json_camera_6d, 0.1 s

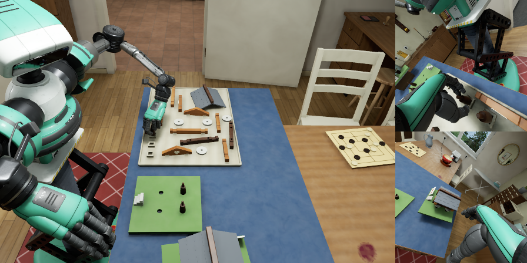R -218 189 564, -2 76 64, 99 10 -9, 96, tips 15 -12 123, 21 106 124, 4 106 125, -13 107 122, -28 104 102. L -197 -11 1345, -3 76 65, 48 -56 68, 28, tips 15 -25 124, 24 -69 125, 6 -68 125, -10 -41 66, -21 -40 59. Base. Camera 915, 3 -76 -64
{"right": {"position": [-0.218, 0.189, 0.564], "rotation": [0.131, -0.637, 0.760, 0.991, 0.101, -0.085], "gripper": 0.096, "thumb": [0.015, -0.012, 0.123], "index": [0.021, 0.106, 0.124], "middle": [0.004, 0.106, 0.125], "ring": [-0.013, 0.107, 0.122], "little": [-0.028, 0.104, 0.102]}, "left": {"position": [-0.197, -0.011, 1.345], "rotation": [-0.875, -0.330, 0.353, 0.483, -0.558, 0.675], "gripper": 0.028, "thumb": [0.015, -0.025, 0.124], "index": [0.024, -0.069, 0.125], "middle": [0.006, -0.068, 0.125], "ring": [-0.010, -0.041, 0.066], "little": [-0.021, -0.040, 0.059]}, "base": [0.000, 0.000, 0.000]}

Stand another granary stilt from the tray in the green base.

{"right": {"position": [-0.218, 0.189, 0.564], "rotation": [0.131, -0.637, 0.759, 0.991, 0.102, -0.085], "gripper": 0.096, "thumb": [0.015, -0.012, 0.123], "index": [0.021, 0.106, 0.124], "middle": [0.004, 0.106, 0.125], "ring": [-0.013, 0.107, 0.122], "little": [-0.028, 0.104, 0.102]}, "left": {"position": [-0.197, -0.007, 1.348], "rotation": [-0.876, -0.329, 0.354, 0.482, -0.559, 0.675], "gripper": 0.019, "thumb": [0.015, -0.030, 0.124], "index": [0.024, -0.063, 0.125], "middle": [0.006, -0.063, 0.125], "ring": [-0.010, -0.041, 0.066], "little": [-0.021, -0.040, 0.059]}, "base": [0.000, 0.000, 0.000]}
